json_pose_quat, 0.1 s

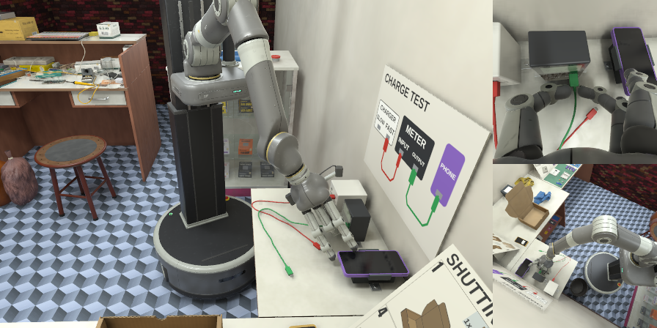R 766 117 44, 42 47 -77, 82 -56 10, 10, tips 0 -18 159, 30 96 176, 0 15 161, -30 96 175. Base. Camera 1256 -398 644, -77 37 -52, 44 90 0
{"arm": {"position": [0.766, 0.117, 0.044], "rotation": [0.113, -0.825, -0.454, -0.317], "gripper": 0.010, "thumb": [0.000, -0.018, 0.159], "index": [0.030, 0.096, 0.176], "middle": [0.000, 0.015, 0.161], "ring": [-0.030, 0.096, 0.175]}, "base": [0.000, 0.000, 0.000]}

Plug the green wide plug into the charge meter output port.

{"arm": {"position": [0.764, 0.113, 0.049], "gripper": 0.016, "thumb": [0.000, -0.022, 0.158], "index": [0.030, 0.117, 0.163], "middle": [0.000, 0.019, 0.160], "ring": [-0.030, 0.114, 0.166]}, "base": [0.000, 0.000, 0.001]}
